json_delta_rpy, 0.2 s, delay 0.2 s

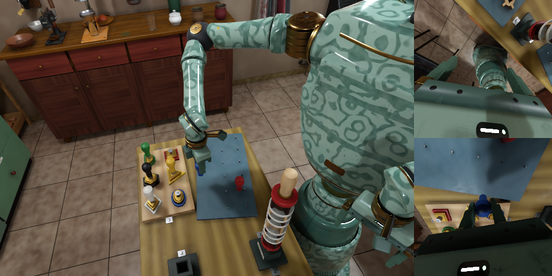R 386 -332 119, -1 0 -100, 25 97 -1, 33. L 282 157 220, 4 0 -100, 0 -100 0, 110. Base. Camera 687 140 810, -42 -58 -70, -78 63 -6

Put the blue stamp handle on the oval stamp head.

{"right": {"position": {"x": 29.8, "y": -1.1, "z": 2.2}, "rotation": {"roll": 0.4, "pitch": -0.1, "yaw": 16.2}, "grip": 0.21}}
